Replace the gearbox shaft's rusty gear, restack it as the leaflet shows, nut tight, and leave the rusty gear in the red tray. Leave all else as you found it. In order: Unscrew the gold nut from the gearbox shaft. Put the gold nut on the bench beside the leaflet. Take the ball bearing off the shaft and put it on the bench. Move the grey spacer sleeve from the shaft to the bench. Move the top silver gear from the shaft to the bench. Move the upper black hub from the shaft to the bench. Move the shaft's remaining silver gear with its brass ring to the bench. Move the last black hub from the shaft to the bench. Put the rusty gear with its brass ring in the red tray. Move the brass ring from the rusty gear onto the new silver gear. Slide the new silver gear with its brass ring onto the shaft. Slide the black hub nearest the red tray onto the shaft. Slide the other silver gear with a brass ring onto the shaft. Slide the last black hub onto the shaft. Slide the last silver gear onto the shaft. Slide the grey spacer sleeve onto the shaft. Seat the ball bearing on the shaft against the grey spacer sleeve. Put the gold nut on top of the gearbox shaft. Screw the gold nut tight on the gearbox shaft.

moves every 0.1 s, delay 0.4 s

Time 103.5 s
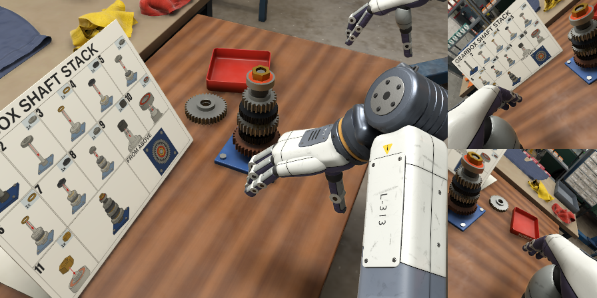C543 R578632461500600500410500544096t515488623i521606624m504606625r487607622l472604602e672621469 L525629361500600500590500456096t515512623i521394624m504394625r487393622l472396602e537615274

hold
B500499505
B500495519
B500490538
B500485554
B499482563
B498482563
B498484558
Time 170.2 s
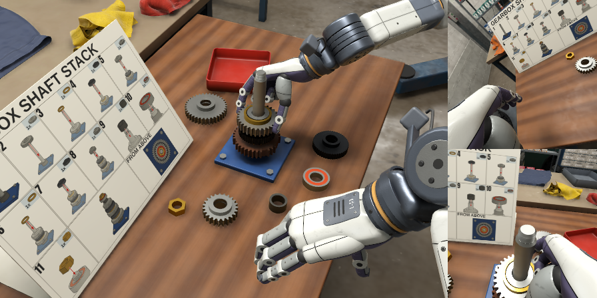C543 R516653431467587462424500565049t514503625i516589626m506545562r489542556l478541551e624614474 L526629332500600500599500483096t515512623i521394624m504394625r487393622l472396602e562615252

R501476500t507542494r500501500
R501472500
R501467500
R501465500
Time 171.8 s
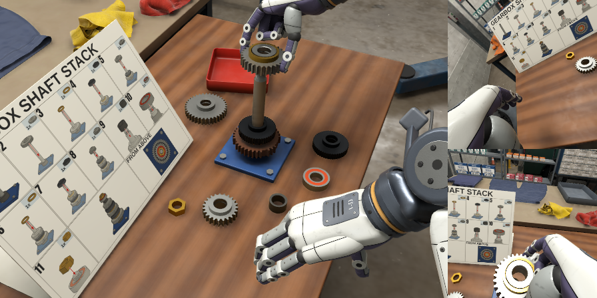C543 R519619435467587462424500565049t515502625i516589626m506545562r490543556l478542551e624603475 L526630332500600500599500483096t515512623i521394624m504394625r487393622l472396602e562615252

R522543531
R519548526
R515552520
R512555517
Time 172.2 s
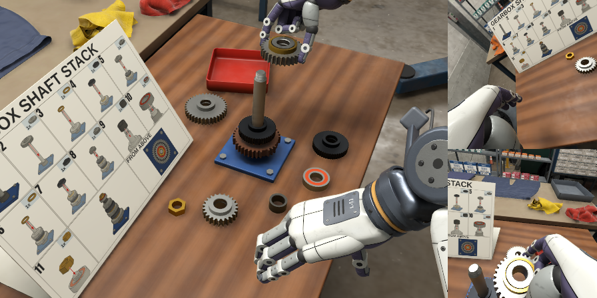C543 R530629451467586462424500565049t515502625i516589626m506545562r490543556l478542551e642605481 L526629332500600500599500483096t515512623i521394624m504394625r487393622l472396602e562615252

R508554511t506542493
R505554507e501505500
R503547503
R502537502
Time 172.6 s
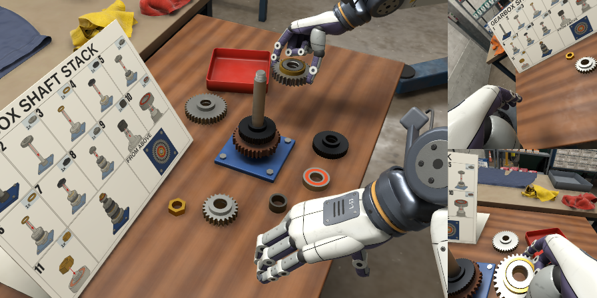C543 R536653461467587462424500565049t515502625i516589626m506545562r490543556l478542551e652606482 L526629332500600500599500483096t515512623i521394624m504394625r487393622l472396602e562615252

R501524500
R502515500
R501505500
R501500500
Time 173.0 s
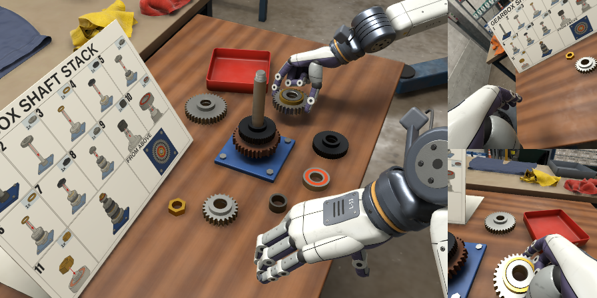C543 R537669462467586462424500565049t517503625i516589626m506545562r490543556l478542551e651609481 L526630332500600500599500483096t515512623i521394624m504394625r487393622l472396602e562616252

hold
hold
R500499499t502530498i501470497
Rt500509500i500491500
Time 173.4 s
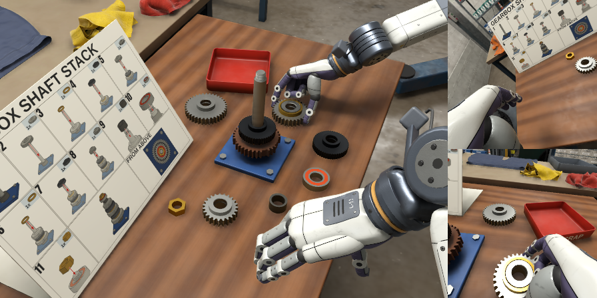C543 R538674462467587462424500565049t517503625i516589626m506545562r490543556l478542551e651611481 L526629332500600500599500483096t515512623i521394624m504394625r487393622l472396602e562616252

Rt500499500i500501500
Rt501497500i501503500
Rt501495500i501506500m500500501
Rt500491499i501511499m500499505r500500503l501499504
Rt499494500i500508500m500498507r500498506l500499503
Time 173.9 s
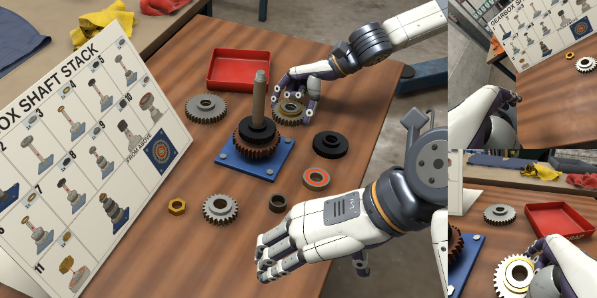C543 R537674462467586462424499565052t516501625i515590625m506545562r490543556l478542551e651611481 L526629332500600500599500483096t515512623i521394624m504394625r487393622l472396602e562616252

Rm500499507r500499504l501498506
Rm500500506r500497504
Rt499501500m500501504r500498504l501499504
Rm500500503
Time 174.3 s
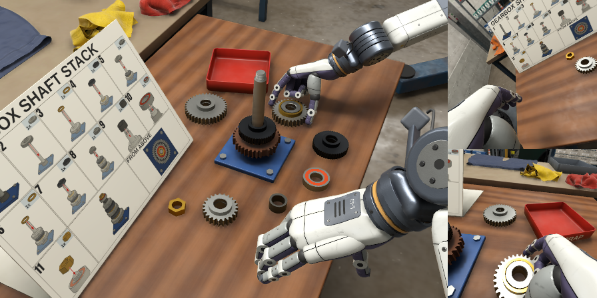C543 R537674462467586462424500565065t516492624i516601625m506543567r490542559l478541554e651611481 L526629332500600500599500483096t515512623i521394624m504394625r487393622l472396602e562616252

hold
Rm500500501r500501502l500500501
hold
hold
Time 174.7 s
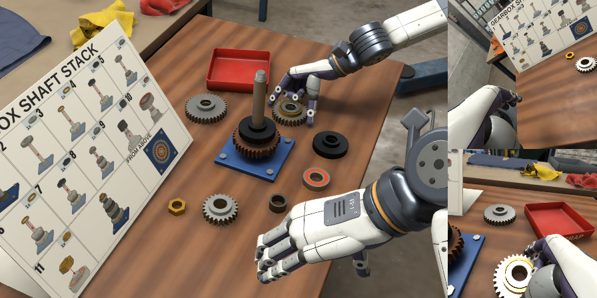C543 R538674462467587462424500565064t515493624i515601625m506543574r490540565l479539559e651611481 L526629332500600500599500483096t515512623i521394624m504394625r487393622l472396602e562616252

hold
hold
R500501501
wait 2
R500499500t500501500
R500490499t500504501i500497501
R499481498t500516503i500485503m500500498r500500498l501500498
